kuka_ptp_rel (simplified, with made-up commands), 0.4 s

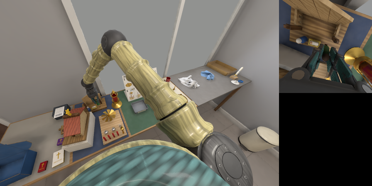R joints 111 -4 25 75 -33 -42 45, 845 32 109, -1 0 -100, -10 -99 0, 21. Torso joints 793. Base. Camera 121 -41 825, 60 -35 -72, -50 -86 0

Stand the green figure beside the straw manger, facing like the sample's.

PTP_REL {A1 -2.29, A2 -0.44, A3 -0.63, A4 -1.71, A5 0.14, A6 0.63, A7 -0.50}
GRIP(0.0)
